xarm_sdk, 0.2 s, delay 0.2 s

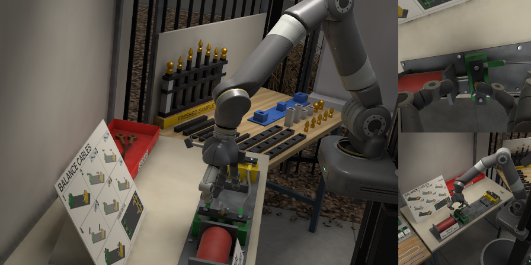R 492 287 971, 5 13 -99, -32 -94 -14, 40, tips 0 -32 157, 30 122 160, 0 31 160, -30 124 157. Camera 550 1755 1751, 0 -93 -38, -99 -5 13
arm.set_servo_cartesian([491.7, 286.8, 971.1, -172.1, -0.2, -18.8])
arm.set_gripper_position(225)
arm.move_thumb(0.0, -32.3, 157.4)
arm.move_index(30.3, 121.5, 159.9)
arm.move_middle(0.0, 31.3, 160.1)
arm.move_ring(-30.3, 124.5, 157.3)

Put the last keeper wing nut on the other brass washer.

arm.set_servo_cartesian([481.3, 226.9, 991.2, -173.0, 0.2, -17.5])
arm.set_gripper_position(197)
arm.move_thumb(0.0, -30.5, 157.4)
arm.move_index(30.3, 124.5, 156.9)
arm.move_middle(0.0, 28.6, 160.0)
arm.move_ring(-30.3, 124.4, 156.3)
